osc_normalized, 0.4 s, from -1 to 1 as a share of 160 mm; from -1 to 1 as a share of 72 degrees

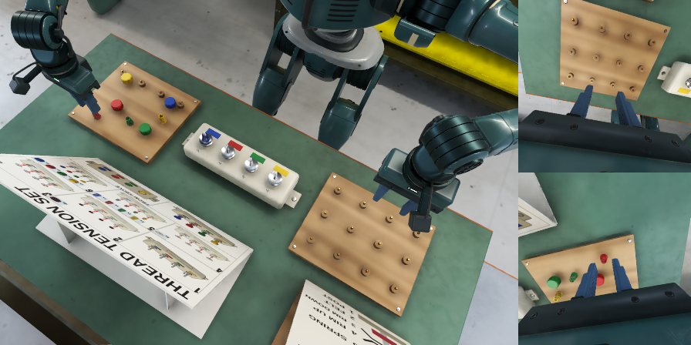R 525 -349 63, 0 0 -100, 1 -100 0, 28. L 406 329 129, -1 0 -100, 1 -100 0, 42. Base. Camera 734 225 706, -38 -21 -90, -53 85 3

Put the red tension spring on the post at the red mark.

[0.004, 0.008, -0.086, 0.000, 0.000, 0.000, 0.50, 0.000, 0.000, 0.000, 0.000, 0.000, 0.000, 0.23, 0.000, 0.000, 0.000]
